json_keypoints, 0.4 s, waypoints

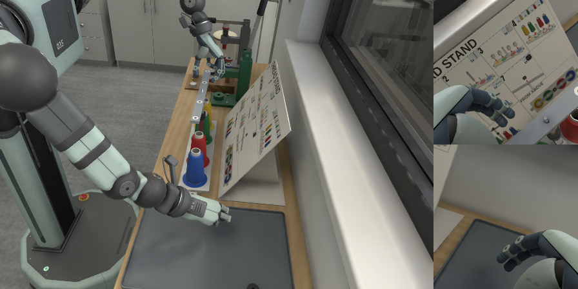R 558 -311 838, 19 48 -86, 96 -26 7, 40, tips 12 13 104, 20 65 105, 5 66 105, -8 34 55. L 502 39 1025, -26 -27 -93, -97 6 25, 40, tips 13 -13 105, 20 -66 105, 5 -66 105, -8 -34 56. Base. Camera 558 -787 1430, -1 78 -62, 100 6 7
{"right": {"points": [535.5, -368.3, 941.1, 529.1, -303.0, 836.1, 587.2, -318.7, 840.2], "thumb": [12.2, 12.8, 104.1], "index": [19.6, 65.5, 105.0], "middle": [4.9, 65.9, 104.9], "ring": [-8.3, 34.1, 55.1]}, "left": {"points": [532.9, 71.0, 1135.8, 472.9, 40.2, 1032.1, 530.9, 36.8, 1016.9], "thumb": [12.8, -13.1, 104.6], "index": [19.9, -65.7, 105.3], "middle": [4.9, -65.9, 105.0], "ring": [-8.3, -34.0, 55.6]}, "base": [0.0, 0.0, 0.000]}

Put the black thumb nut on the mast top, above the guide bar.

{"right": {"points": [536.0, -404.7, 942.1, 557.6, -342.1, 837.6, 603.9, -381.0, 841.4], "thumb": [12.5, 13.4, 104.1], "index": [19.7, 64.9, 105.8], "middle": [5.3, 65.5, 105.0], "ring": [-8.6, 33.5, 54.6]}, "left": {"points": [507.7, 171.4, 1127.6, 467.7, 100.3, 1034.3, 529.3, 98.6, 1029.7], "thumb": [13.0, -12.9, 103.8], "index": [19.9, -66.6, 105.3], "middle": [4.9, -66.7, 105.0], "ring": [-8.3, -34.0, 55.7]}}
